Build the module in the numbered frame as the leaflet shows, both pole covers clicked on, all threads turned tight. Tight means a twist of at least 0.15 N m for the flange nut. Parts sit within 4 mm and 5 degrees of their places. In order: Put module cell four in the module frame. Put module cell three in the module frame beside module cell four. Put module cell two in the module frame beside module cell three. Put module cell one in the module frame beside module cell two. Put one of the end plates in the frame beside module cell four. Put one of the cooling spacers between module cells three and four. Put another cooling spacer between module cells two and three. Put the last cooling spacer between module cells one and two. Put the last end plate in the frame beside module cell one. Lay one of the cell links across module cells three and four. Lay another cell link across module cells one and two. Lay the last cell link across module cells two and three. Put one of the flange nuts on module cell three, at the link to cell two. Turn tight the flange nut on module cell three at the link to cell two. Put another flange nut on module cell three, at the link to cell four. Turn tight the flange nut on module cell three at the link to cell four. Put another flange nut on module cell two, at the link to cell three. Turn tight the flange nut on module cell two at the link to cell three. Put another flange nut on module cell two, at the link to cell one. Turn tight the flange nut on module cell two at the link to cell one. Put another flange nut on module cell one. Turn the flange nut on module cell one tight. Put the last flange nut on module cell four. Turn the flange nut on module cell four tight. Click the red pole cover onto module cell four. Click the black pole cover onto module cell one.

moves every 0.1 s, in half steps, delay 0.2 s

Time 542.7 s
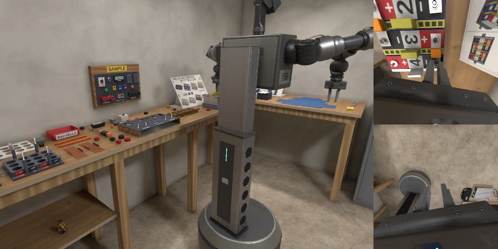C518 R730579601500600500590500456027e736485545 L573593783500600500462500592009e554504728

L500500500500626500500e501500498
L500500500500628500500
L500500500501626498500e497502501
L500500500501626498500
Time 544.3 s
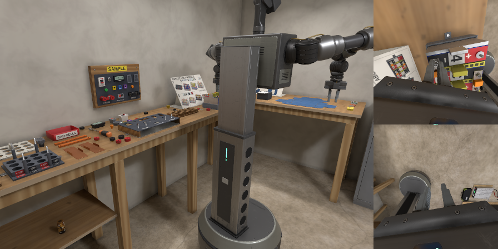C518 R730579601500600500590500456027e736485545 L573593783500600500535500406009e554503728

hold
L500500500500500500510
L500500500500500500505
hold
hold
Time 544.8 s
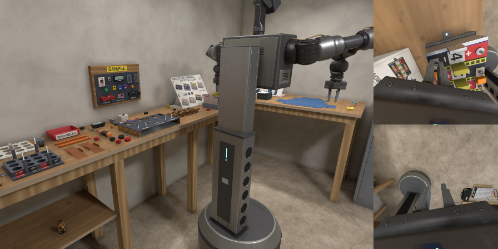C518 R730579601500600500590500456027e736485545 L573593783500600500535500406016e554503728

hold
hold
L501498498500492500500
L500496500500452500500
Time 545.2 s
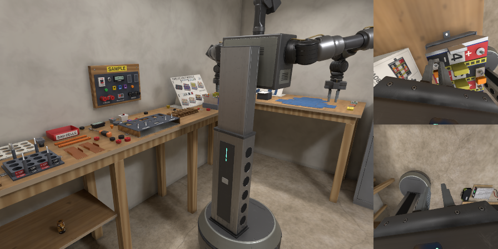C518 R730579601500600500590500456027e736485545 L573593783500600500535500406014e554503728

L500492500500404500500
L500490500500374500500
L498490499500366500500
L499492497498366499500e500508500
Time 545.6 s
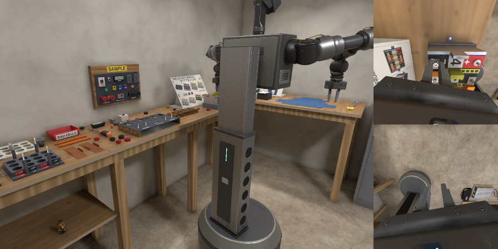C518 R730579601500600500590500456027e736485545 L573592783500600500583500444014e554504728

L501496498498364499500e504506501
L501500498500364500500e504500500
Re500500500 L502500501499366502500e502498501
L500500500499364502500
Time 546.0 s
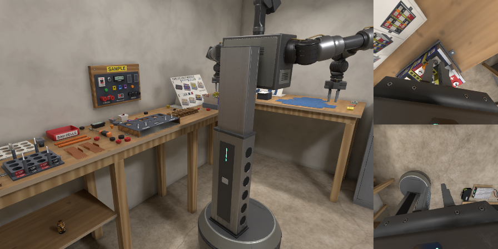C518 R730578600500600500590500456027e736485545 L573591783500600500595500530014e554506728

L500502500500366500500e497504501
L500496500500364500500e496500499
L498500499500366500500e496496499
L498500499500366500500
